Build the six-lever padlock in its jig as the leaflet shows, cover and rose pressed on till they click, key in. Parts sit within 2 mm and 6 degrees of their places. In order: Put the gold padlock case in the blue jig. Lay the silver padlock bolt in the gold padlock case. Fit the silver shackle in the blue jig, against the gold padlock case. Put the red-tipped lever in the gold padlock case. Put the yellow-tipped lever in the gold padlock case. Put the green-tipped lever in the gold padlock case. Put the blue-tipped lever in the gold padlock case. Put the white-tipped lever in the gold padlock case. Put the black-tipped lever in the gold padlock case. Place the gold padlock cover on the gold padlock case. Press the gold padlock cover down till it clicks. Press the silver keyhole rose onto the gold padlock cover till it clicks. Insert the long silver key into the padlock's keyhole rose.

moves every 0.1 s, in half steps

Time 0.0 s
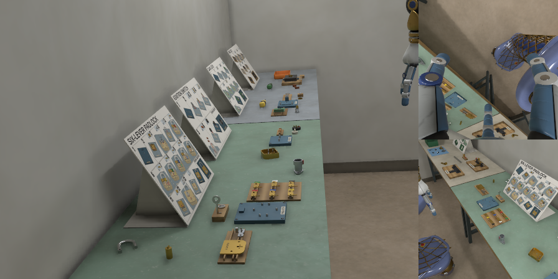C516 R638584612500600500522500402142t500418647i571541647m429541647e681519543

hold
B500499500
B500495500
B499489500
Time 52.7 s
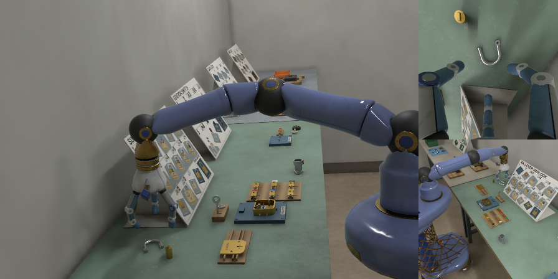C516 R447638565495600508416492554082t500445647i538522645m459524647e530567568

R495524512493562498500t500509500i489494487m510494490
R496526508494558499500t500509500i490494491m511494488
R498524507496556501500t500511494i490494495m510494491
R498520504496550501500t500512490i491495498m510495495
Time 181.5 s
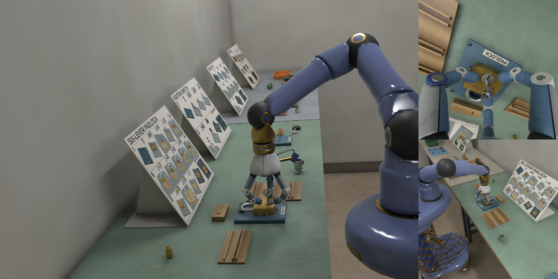C516 R525645592501600502478502403038t500473633i524514632m476514633e597549607

R500452500
R497426500
R496412501
R493408498497500500500
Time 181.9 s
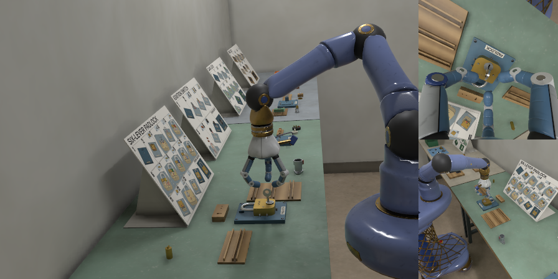C516 R525630592500600502478502402038t500473633i524514632m476514633e601542603

R487416497e509480485
R482432494497500500500
R485454494
R489474496
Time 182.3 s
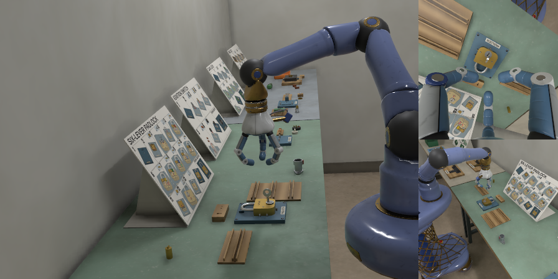C516 R522615591500600501478501402038t500473633i524514632m476514633e601538600

R494486499
R497494500
hold
hold
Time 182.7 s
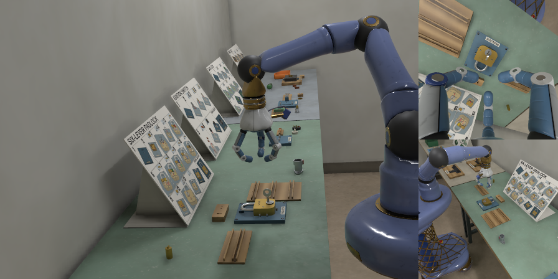C516 R521613590500600500478500402038t500473633i524514632m476514633e601537600

hold
hold
hold
hold
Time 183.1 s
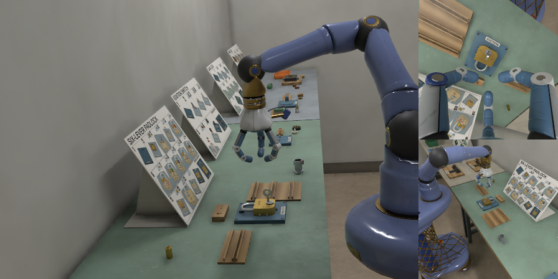C516 R521613590500600500478500402038t500473633i524514632m476514633e601537600

hold
hold
hold
hold
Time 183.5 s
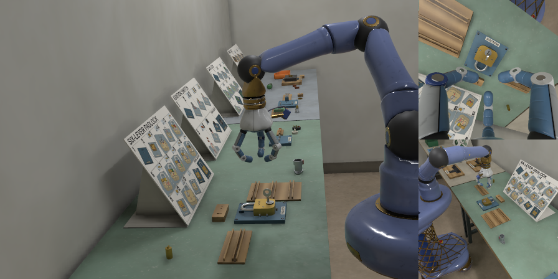C516 R521613590500600500478500402038t500473633i524514632m476514633e601537600

done
